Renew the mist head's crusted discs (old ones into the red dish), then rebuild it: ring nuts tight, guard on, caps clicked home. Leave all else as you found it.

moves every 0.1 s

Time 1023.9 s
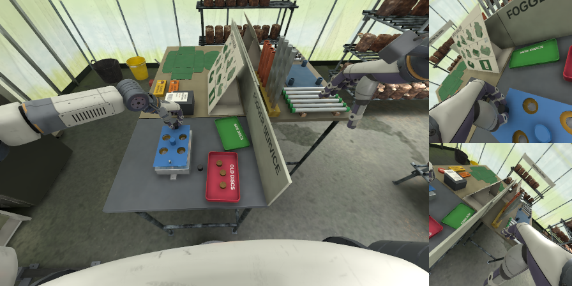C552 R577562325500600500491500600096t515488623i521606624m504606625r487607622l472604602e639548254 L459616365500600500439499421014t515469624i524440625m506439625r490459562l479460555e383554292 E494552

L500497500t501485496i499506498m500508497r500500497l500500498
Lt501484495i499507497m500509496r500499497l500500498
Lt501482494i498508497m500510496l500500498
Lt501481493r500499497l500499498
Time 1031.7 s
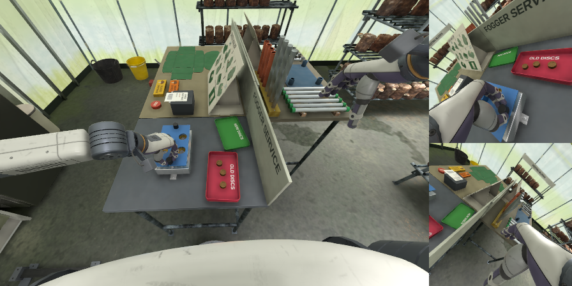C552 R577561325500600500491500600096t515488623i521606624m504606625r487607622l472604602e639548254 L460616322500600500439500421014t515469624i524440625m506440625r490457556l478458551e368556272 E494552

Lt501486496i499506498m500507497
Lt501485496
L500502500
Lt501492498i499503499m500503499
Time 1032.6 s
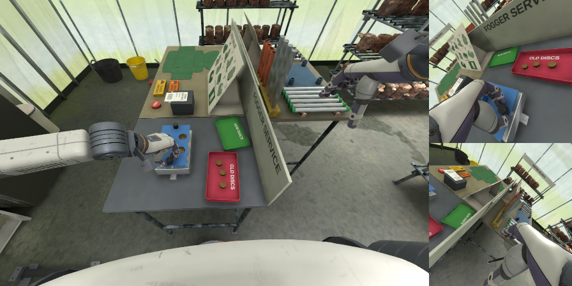C552 R577561325500600500491500600096t515488623i521606624m504606625r487607622l472604602e639548254 L460616321500600500439500421029t514476624i524433625m506432625r490458557l478459552e368556272 E494552

L501490501t501504500i500493500m500493500r500501505l500501504
L502483501r500501503
L505483505m500501500r500499505l501502505
L509490511t500499500l501502503
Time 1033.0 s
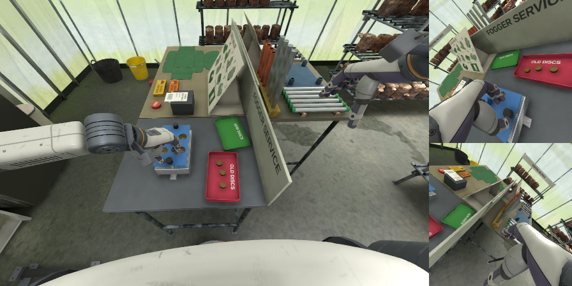C552 R577561325500600500491500600096t515488623i521606624m504606625r487607622l472604602e639548254 L461610322500600500439500421035t515478624i524429625m506428625r490459561l478460556e369554273 E494552

L510498513r500499503l501501503
L507503509r500500502
L504507504l500500501
L501508501l500500501
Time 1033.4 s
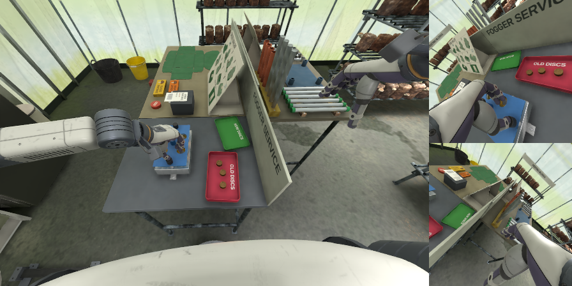C552 R577561325500600500491500600096t515488623i521606624m504606625r487607622l472604602e638548254 L464611326500600500439500421034t515478624i524429625m506429625r490459565l479461559e371554277 E494552

L500509500r500501501
L500510500e501502501
L499513500e500503500
L499516501e500505500
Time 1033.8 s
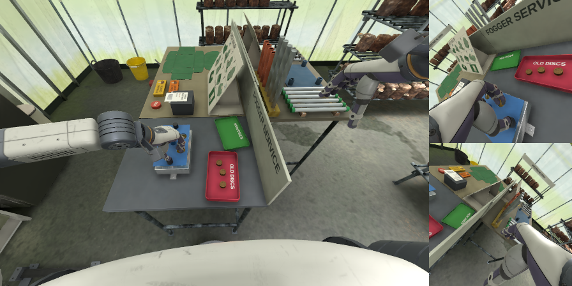C552 R577561325500600500491500600096t515488623i521606624m504606625r487607622l472604602e638548255 L464612327499600500439500421035t515479624i524429625m506429625r490460566l478461560e371554278 E494552

L498517501
L498518501t500498501
L498514501t500497501
L498508501
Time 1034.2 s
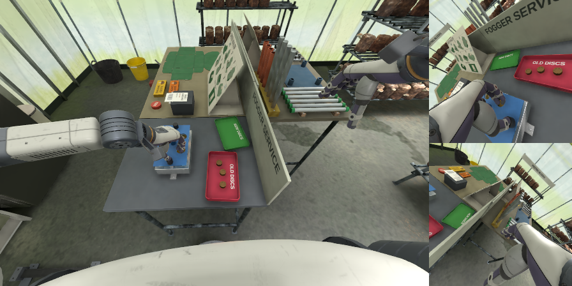C552 R577561325500600500491500600096t515488623i521606624m504606625r487607622l472604602e638548255 L464613327499600499439498421035t515479624i524429625m506429625r490460566l478461560e372554279 E494552

L498502501
L498495501t500497501
L497492497
L493493491t500499500
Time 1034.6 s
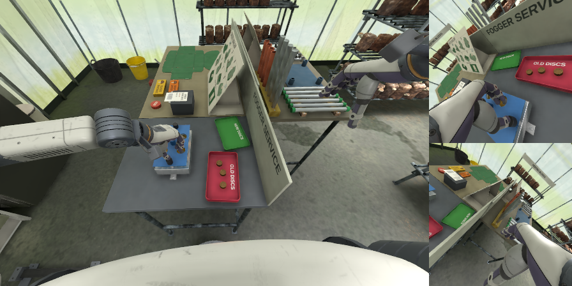C552 R577561325500600500491500600096t515488623i521606624m504606625r487607622l472604602e639548254 L463610325499600500439499421033t515476625i524429625m506429625r490460566l478461560e371553277 E494552

L491498487t500501499
L491501488
L494503491
L497502496t500501500
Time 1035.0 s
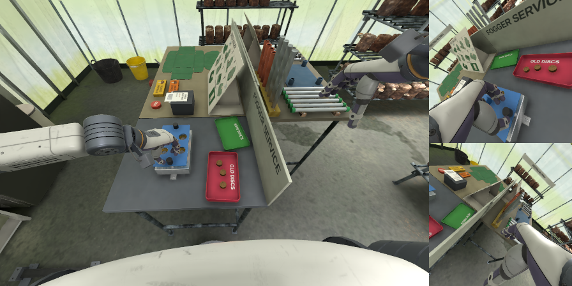C552 R577561325500600500491500600096t515488623i521606624m504606625r487607622l472604602e639548254 L460611321500600500439500421034t515477624i524429625m506429625r490460566l478461560e368554272 E494552

hold
hold
L500505500t500496500i500504500m500505500
L499510500
L499514500t500496500i500504500m500505500
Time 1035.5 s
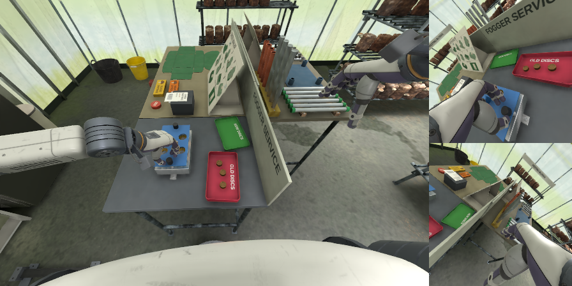C552 R577561325500600500491500600096t515488623i521606624m504606625r487607622l472604602e639548254 L460613321500600500439500421028t515475624i524432625m506432625r490460566l478461560e368554271 E494552

L499512500t500497500i500504500m500505500
L500508500t500497500i500504500m500505500
Lt500497500i500504500m500505500
Lt500496500i500504500m500505500
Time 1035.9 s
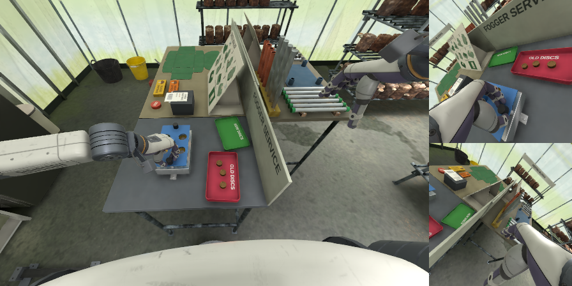C552 R577561325500600500491500600096t515488623i521606624m504606625r487607622l472604602e639548254 L460616321500600500439500421020t515471624i524436625m506437625r490460566l478461560e368556271 E494552

Lt500496500i500504500m500499500
Lt500501500i500505500m500499499
L500501500i500505500
Lt500495499i499501499m500505499
